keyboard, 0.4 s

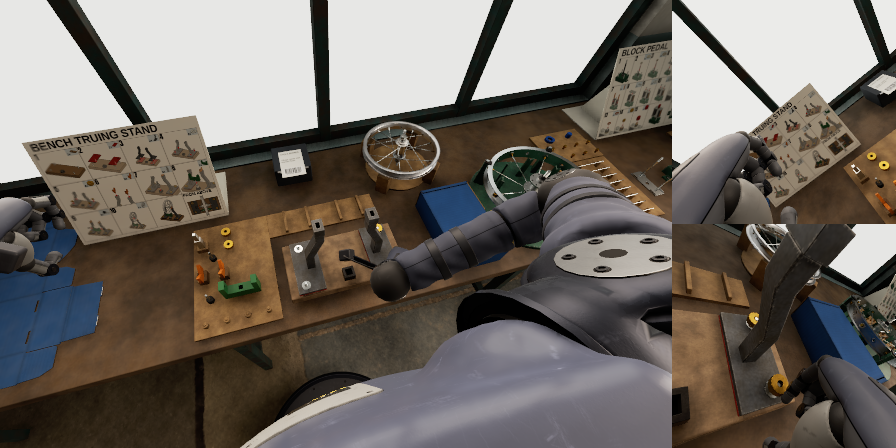R 139 702 306, 1 100 0, 50 0 87, 24, tips 15 20 124, 14 75 125, 6 44 74, -10 40 66, -21 39 59. L -418 394 224, -4 98 20, 20 21 -96, 21, tips 17 -22 106, 17 -72 108, 6 -43 74, -10 -40 66, -21 -39 60. Base. Head -27 57. Camera 773, 0 84 55, 100 0 0

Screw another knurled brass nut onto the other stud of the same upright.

R> a18 w18 x2 L> x1
